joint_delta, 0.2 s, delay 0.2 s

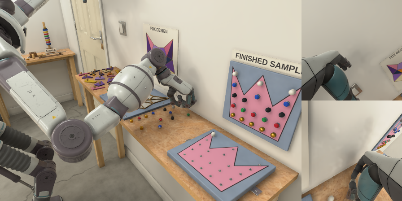R joints 58 48 -21 108 21 -100 75, 745 -451 874, 8 6 -99, 59 -81 0, 0, tips 24 43 133, 27 72 135, 9 54 85. L joints 149 46 -72 133 73 -102 80, 561 94 1345, 36 3 -93, -93 1 -36, 119, tips 22 14 152, 30 -130 154, 6 -130 154. Torso joints 410. Base. Camera 249 -1147 1346, 39 80 -46, 89 -45 -3

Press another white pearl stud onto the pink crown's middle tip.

R454576564469573582435500t500504499i501495498m500501494 L500501500500500500499500 B500500500
